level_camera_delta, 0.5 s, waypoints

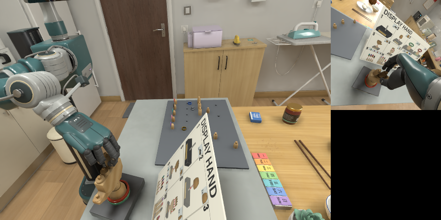R -185 330 294, 0 100 0, 92 0 -39, 26, tips 14 27 125, 24 67 126, 6 67 125, -10 40 66, -21 39 59. Base. Camera 513, -5 55 83, 100 9 0

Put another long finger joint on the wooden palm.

R539469550501501500500t500500500i500500500m500500500r500501501l500500501 B500500500
